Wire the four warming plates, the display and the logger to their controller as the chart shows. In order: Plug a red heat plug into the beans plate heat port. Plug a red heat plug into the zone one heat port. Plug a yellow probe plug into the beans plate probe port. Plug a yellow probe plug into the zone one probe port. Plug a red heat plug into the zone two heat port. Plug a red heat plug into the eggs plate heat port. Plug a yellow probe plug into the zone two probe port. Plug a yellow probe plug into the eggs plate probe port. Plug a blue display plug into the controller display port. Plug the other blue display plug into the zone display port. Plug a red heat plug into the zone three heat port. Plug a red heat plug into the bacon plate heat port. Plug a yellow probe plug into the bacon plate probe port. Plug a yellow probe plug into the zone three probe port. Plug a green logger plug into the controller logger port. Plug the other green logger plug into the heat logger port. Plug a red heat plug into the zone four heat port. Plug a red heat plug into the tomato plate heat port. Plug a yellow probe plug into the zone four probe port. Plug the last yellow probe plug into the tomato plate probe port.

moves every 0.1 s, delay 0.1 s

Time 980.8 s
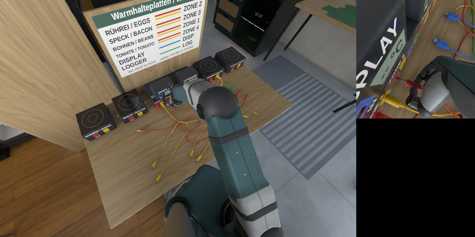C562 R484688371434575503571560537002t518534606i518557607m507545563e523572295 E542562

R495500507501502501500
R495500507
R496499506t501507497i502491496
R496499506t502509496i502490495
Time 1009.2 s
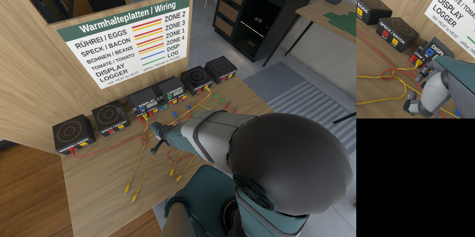C562 R471664309491599495446500584013t517527606i517567607m506543574e524537255 E542562

R499499499 B518501585
B517501583
R500500500 B517501580
B516501576
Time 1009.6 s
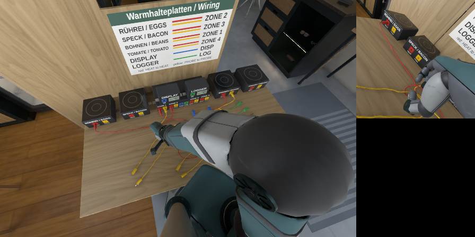C562 R471664310491599495446500584013t517527606i517567607m506543574e525537255 E542562

B515501572
B514501565
B513501559
B511501552
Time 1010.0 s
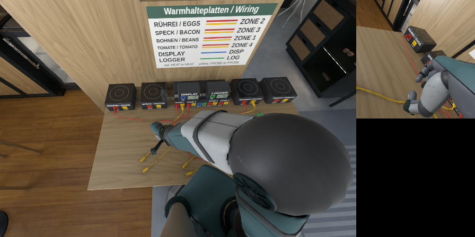C562 R471664310491599495446500584013t517527606i517567607m506543574e525537255 E542562

B509500543
R500500500 B508500534
R501500500 B506500526
B504500517
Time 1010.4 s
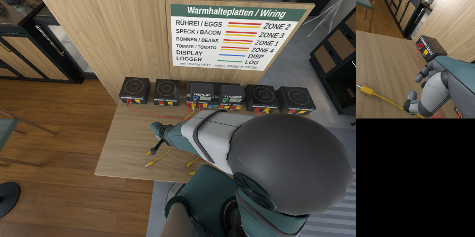C562 R471664310491599495446500584013t517527606i517567607m506543574e525537255 E542562

R501499500
hold
R500500500
hold
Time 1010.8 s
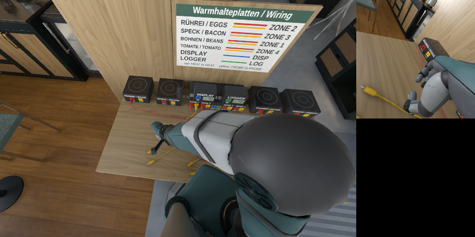C562 R472664310491599495446500584013t517527606i517567607m506543574e525537255 E542562

hold
hold
R501508495500499500500 B500500500
R501518491
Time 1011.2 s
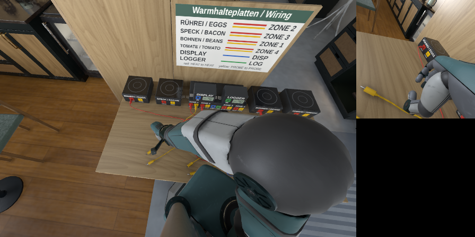C562 R472665309491599495446500584013t517527606i517567607m506543574e524537256 E542562

R501527490500499500500
R502533490500499500500
R501534492500499500500
R500532495
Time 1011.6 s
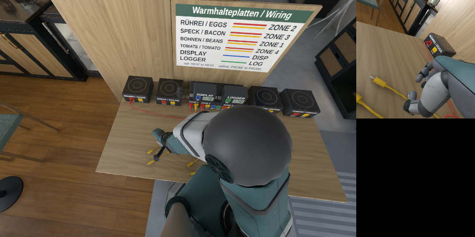C562 R472679305491599494444500583013t517527606i517567607m506543574e516544264 E542562

R500525498
R501517499
R501508500
hold
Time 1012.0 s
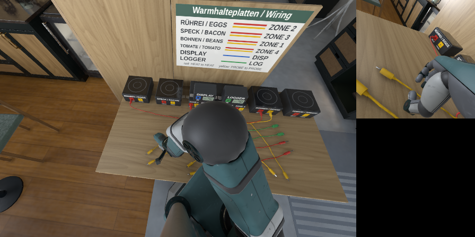C562 R472687304491599494444500583013t517527606i517567607m506543574e512549268 E542562

hold
R493501496500498500500
R486503492500496500500
R480504489500494500500
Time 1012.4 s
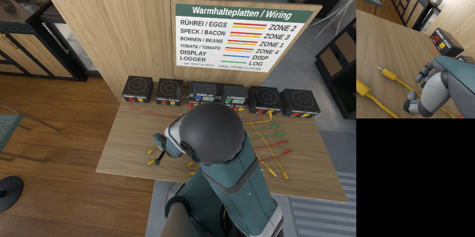C562 R470687303491599494442500582013t517527606i517567607m506543574e511550268 E542562

R477505487500493500500
R477506487500494500500
R480508488500495500500
R487511492500497500500
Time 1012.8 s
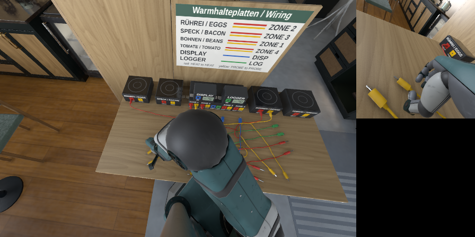C562 R460691298493599493435500576013t517527606i517567607m506543574e504554266 E542562

R493512496
R498513497500499500500
R499511498t500505500i500496500
R500506499
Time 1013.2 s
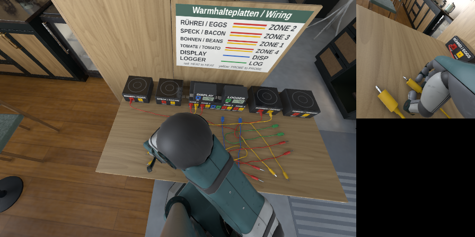C562 R458696297493599493433500574012t517528606i517566607m506543574e500558268 E542562

R500502500i500496500
Ri500496501
Ri500496501
Rt500502501
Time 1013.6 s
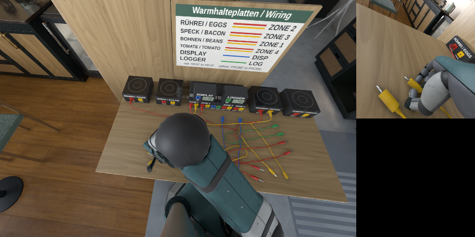C562 R458696297492599493433500574006t517532606i518562607m506543574e500558268 E542562

Rt500500501i500499500
Rt501505497i501494497m500500499
Rt501510494i502489494m500500497
Rt501511494i502488494m500500497
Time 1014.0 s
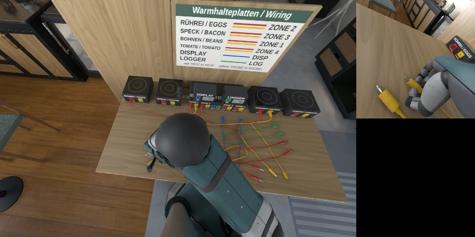C562 R458696297492599493433500574001t518535605i518559606m506543573e500558268 E542562

Rt501509496i502490496m500500497
Rt501507498i501492497m500500497
R501501499499501501500t501506498i501493498m500500497
R501501499498505503500t501504498i501495498m500500497
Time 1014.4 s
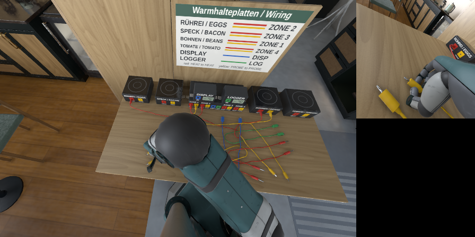C562 R458696297492599493433500575001t518535605i518558606m506543569e500558268 E542562

R501501500495511506500t501502499i501496499m500500497
R501502500492517511500t500501499i500498499m500500497
R501502500491522515500t500500501i500499500
R502502499491522518500t500499501m500501499
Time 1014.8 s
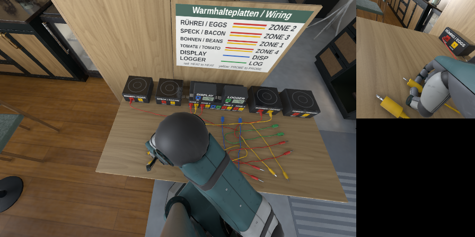C562 R458696297474596487453499588002t518535605i518559607m506543565e499560270 E542562

R502502499492521519500i500499500m500501501
R502503500494516515500m500501503
R501503500496510510500t500501500i500497499m500500504
R500502500498505506500t501506497i502493496m500500502
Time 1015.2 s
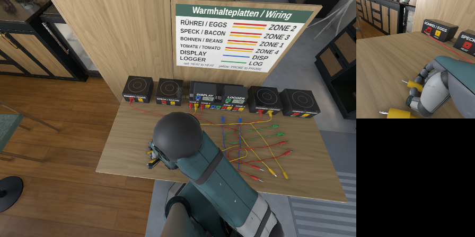C562 R457696296450586488475500597003t518534605i518559607m506544567e497564272 E542562

R500502500499502502500t502513494i503487493m500500499
Rt502516492i503484491m500500497
hold
Rt502517492m500500497
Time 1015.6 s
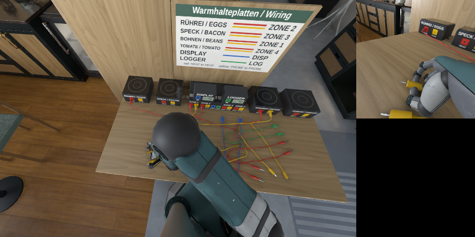C562 R457696296449585488477500597001t518535605i522557606m506544566e497565273 E542562

Ri501485492
Rm500501498
hold
R501501501
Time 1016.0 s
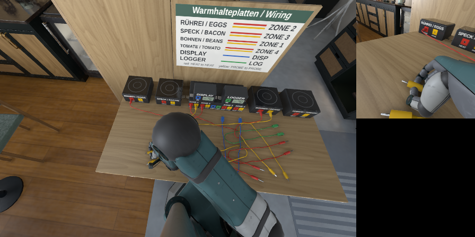C562 R457696296449585488477500597001t518535605i519557607m506545563e497565272 E542562

R501493501
R501485501
R501478502499502501500
R503474505498503501500t502513493i502487492m500500499
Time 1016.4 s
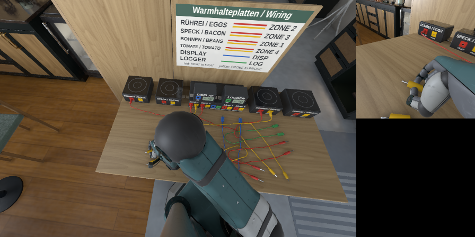C562 R457691296449585488477500597001t517535606i519557607m506545563e499562271 E542562

R505469511497505501500t502509496i501491495m500501498
R508464516495508501500t502507497i501493496
R511460520494511501500i500493496
R513458523493512502500m500499501
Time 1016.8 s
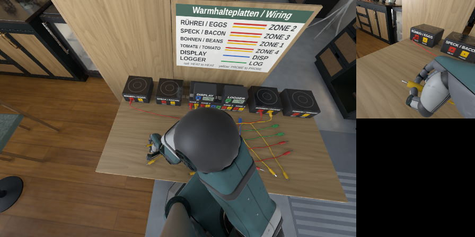C562 R460677302446583488487506599002t518535606i519558608m506546561e508550266 E542562

R517459526492515502500
R522463528491517503500t501509496i501491495
R530473529490520503500t501508496
R537483530489523504500t501510495i502490495
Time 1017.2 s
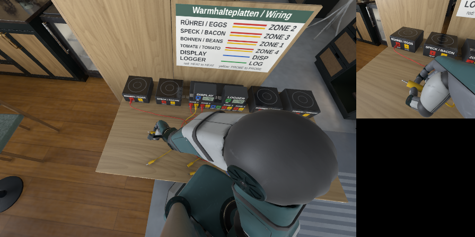C562 R468660313440579492511519598002t518535606i518558607m506545562e524538257 E542562

R543492529489525505500t501512494i502489493
R546498526489525505500t502514493i503487492
R549501523489526505500t502515492i503486491
R551501522490526505500t502517490i503484490
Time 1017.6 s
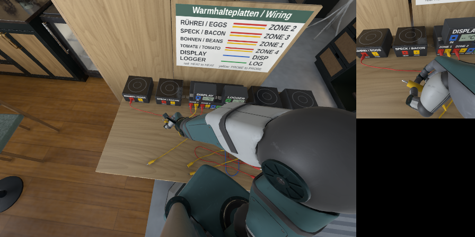C562 R485656325432574502543537582001t518535606i518558607m506545562e532535256 E542562

R552502520490527505500
R552502518490527506500t502516491i503484490
R552501517491528506500
R552502517491528506500
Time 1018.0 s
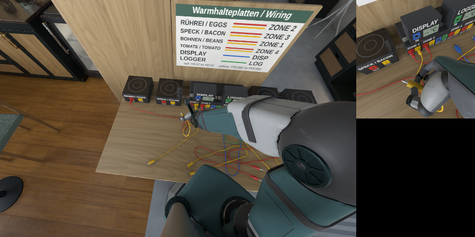C562 R509656334431568523569554548001t518536605i519558607m506545562e541534257 E542562

R552506518491528506500
R550511519491527506500
R546519519492525505500
R542526520493523505500
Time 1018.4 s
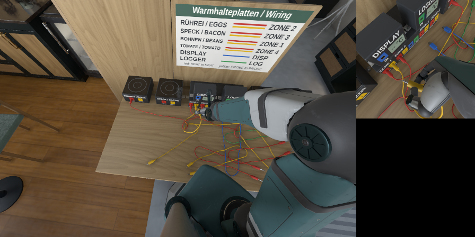C562 R529661343437567541575565510001t518535605i519557607m506545562e545537264 E542562

R534531520495519504500
R527533518496515503500
R519530514497510502500
R513528512499506501500
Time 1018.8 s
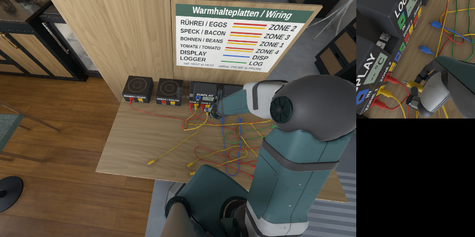C562 R540673350444567549572568489001t518535605i519557607m506545562e548543275 E542562

R509527511500503500500
R505527511500501500500
R503523509500501500500
R502517506t502514492i503486491
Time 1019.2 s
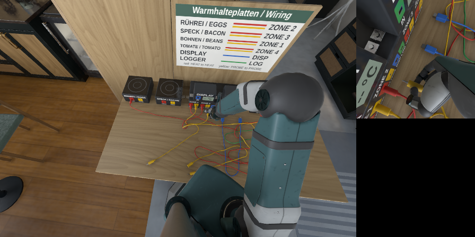C562 R542685355446567551571569485001t518535605i519557607m506545562e549552286 E542562

R502509502t502514493i503486492
Rt502509496i502490495m500501499
Rt501506497i501493496
hold
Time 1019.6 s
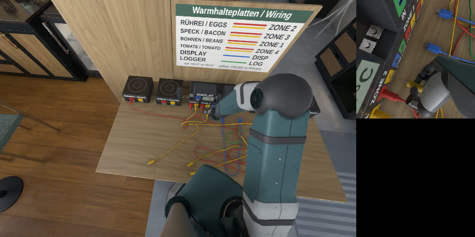C562 R543688356446567551571569485002t518535606i518558607m506545562e549556289 E542562

hold
R501499507499498499500
R502499513499495498500
R503500513499495498500
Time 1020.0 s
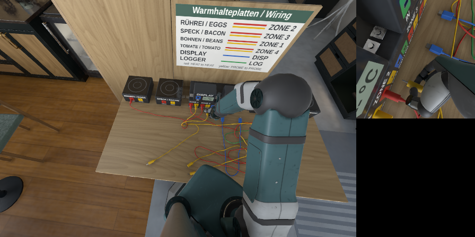C562 R543688358446568550572568486002t518534606i518558607m506546562e550556290 E542562

R502500511499497499500
R501499509
R501500507
R501500504
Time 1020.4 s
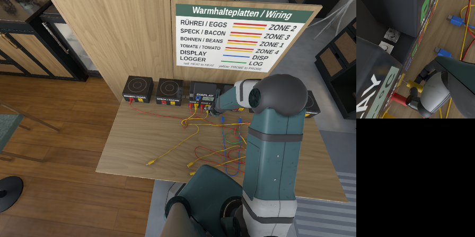C562 R544688363445569547574567489002t518534606i518558607m506546562e550558291 E542562

hold
hold
R500500502501500500500
R500500504501501500500
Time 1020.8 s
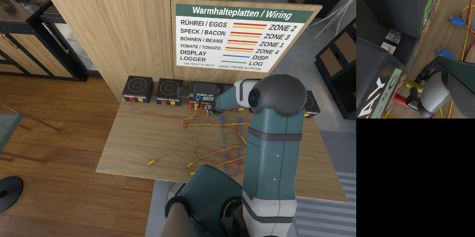C562 R544688364445569547574567489002t518534606i518558607m506546562e550559292 E542562

R500500505502502501500
R500499505t502509496i502491495m500499501
R500499506t502511496i502489494
R500499507t502512495i502488493
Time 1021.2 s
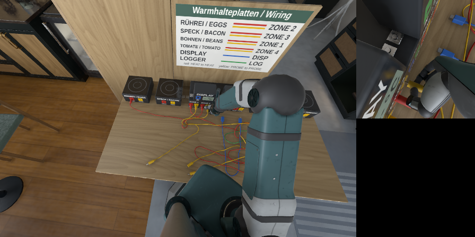C562 R544688365445568549573567489002t518535605i518558607m506545562e550560293 E542562

R500499507t502514493i503486491
R500499508t503515492i503485490
R500499509t503516492i503484490
R500499509501500500500
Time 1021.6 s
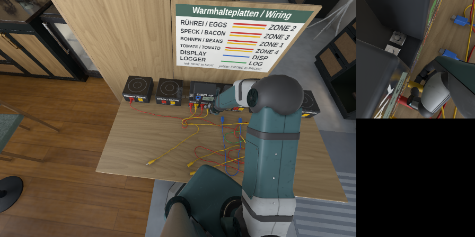C562 R544688367445568549573567488001t516536605i519558606m506545562e550560293 E542562

R500499509
hold
hold
R500499503
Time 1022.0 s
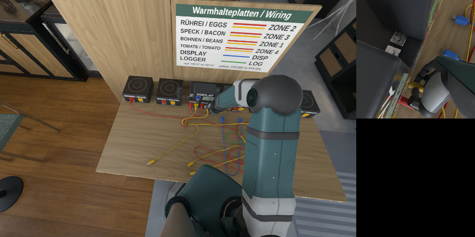C562 R544688367445568550573568488000t515536605i520558607m506545562e550560294 E542562

R501499500t503512494i501488494
R501500500t501504498i500495498
Rt499499500i500501500
R500500500t500497501i501503500
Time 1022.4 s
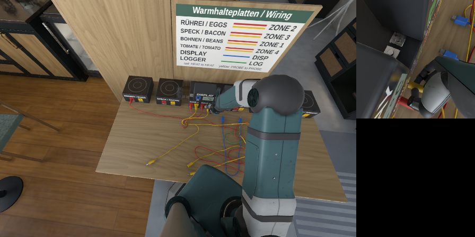C562 R545688366445567550573568489002t515535606i518558607m506545562e550560293 E542562

Rt500495500i501505499
Rt501494501i499506500m500499505
Rt502494501m500499506
Rt502498500m500501507
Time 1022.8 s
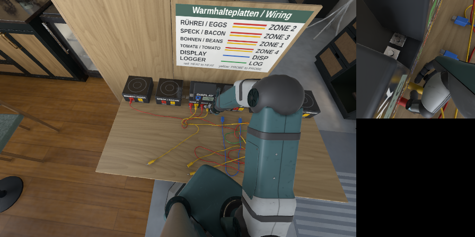C562 R545688366445567550573568489010t515529606i519564607m506544565e550560293 E542562

Rm500500506
Rm500500505
Rm500500502
Rm500500503
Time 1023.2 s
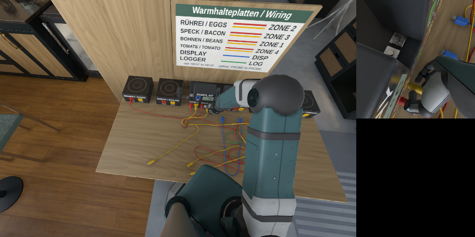C562 R544688366445567550573568489012t517528606i518565607m506544572e550560293 E542562

hold
Rm500500503
R499501496m500500503
R498501493501499500500t501505500i500496500m500500502
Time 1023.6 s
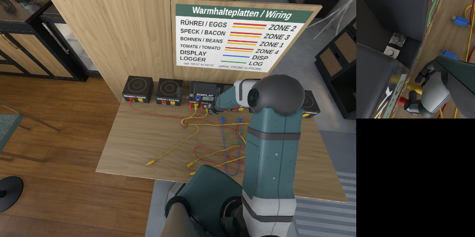C562 R544688365445567550573568489012t517528606i518565607m506544574e550560292 E542562

R499500495m499500500
R500499498i500495500m500500499
Rt500502500i500495500
Rt500502500
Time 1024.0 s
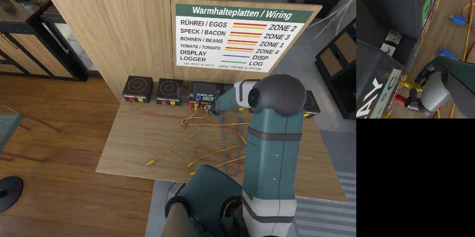C562 R544688364445567550573567490005t518532606i518561608m506544574e550559292 E542562

Rt500497500i501495500
Rt500501499i500497499
Rt501509495i502492495m500500497
Rt502517491i503487491
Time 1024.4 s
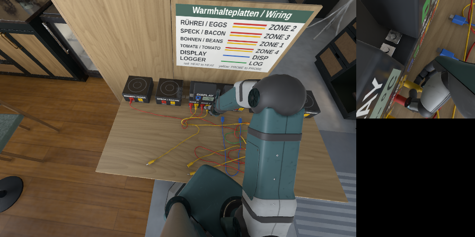C562 R544688364445567550573567490003t518533606i519557607m506544574e550559292 E542562

Rt502517491i503486491m500500497
Rt502517491i503484491m500500497
Rm500500497
Rm500500497
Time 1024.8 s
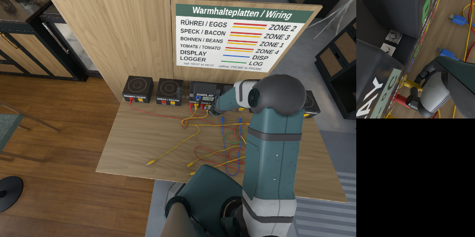C562 R544688364445567550573567490001t518535605i519557607m507544569e550559292 E542562

Rm500500497
hold
Ri503484490m500500497
hold
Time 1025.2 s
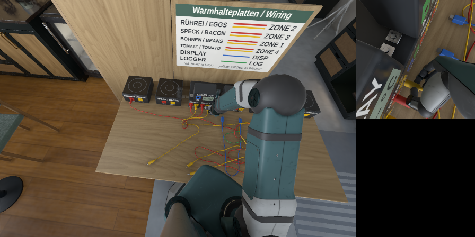C562 R544688364445567550573567490001t518535605i519557607m507544567e550559292 E542562

R500500500m500500497
R500500498
R500500497
Rm500501499
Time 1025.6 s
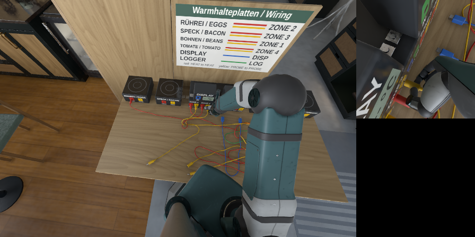C562 R544688364445567550573567490001t518535605i519557607m507544564e550559292 E542562

R500500498
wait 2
R500500500
R500500502
R500500504
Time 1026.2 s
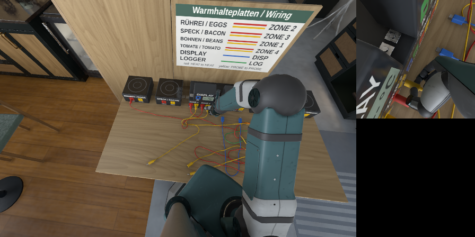C562 R544688363445567550573567490001t518535605i519557607m507545563e550559292 E542562

R500500505
R500499506
R500499507
R500499508
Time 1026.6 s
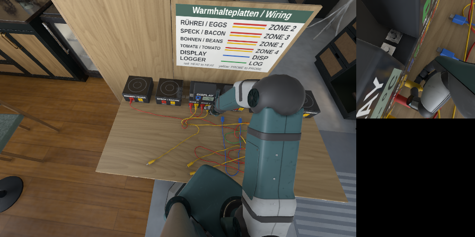C562 R544688365445567550573567490001t517535605i519557607m507545563e550559293 E542562

R500499509
R499499510
R499499510
R499499510
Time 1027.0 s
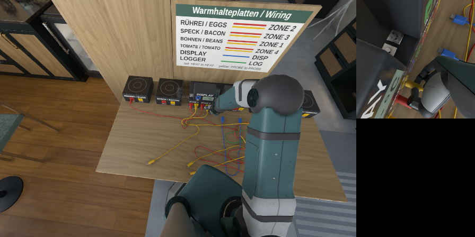C562 R544688366445567550573568489001t517535605i519557607m507545563e550560293 E542562

hold
hold
R500500504
R500500502t502512494i502487493
R500500502t501504498i501495498
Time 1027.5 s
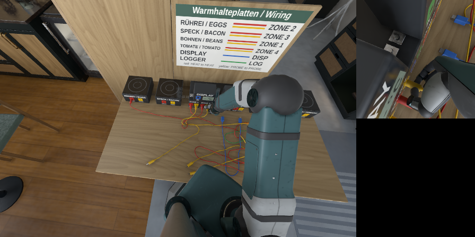C562 R544688366445567550573568490001t517535605i519557607m507545563e550560293 E542562

Rt499499500i499501500
R500499503t499497500i498503500
Rt499495499i499504499
Rt500492501i498508499m500499505
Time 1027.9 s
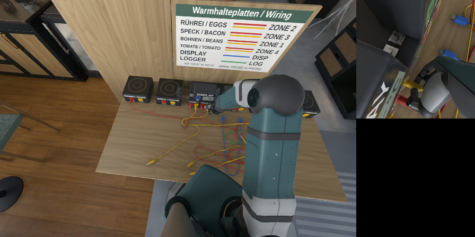C562 R544688366445567550573567490004t516533605i519559608m507545563e550560293 E542562

Ri498507500m500498507
Rt501498501i499504500m500499509
hold
Rt501502500i500499500m500501504
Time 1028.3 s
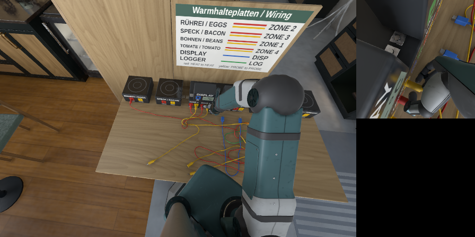C562 R544688366445567550573567490013t517526606i517567607m507543571e550560293 E542562

hold
hold
R504495496500501500500m499500501
R508489492500502500500t500499500i500501500m499500502
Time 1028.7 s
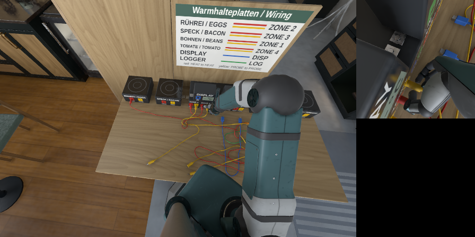C562 R544688366445567550573567490012t517528606i517566607m507544573e550560292 E542562

R510483488500502500500m500500501
R509480486
R506474483
R507469479500497498500
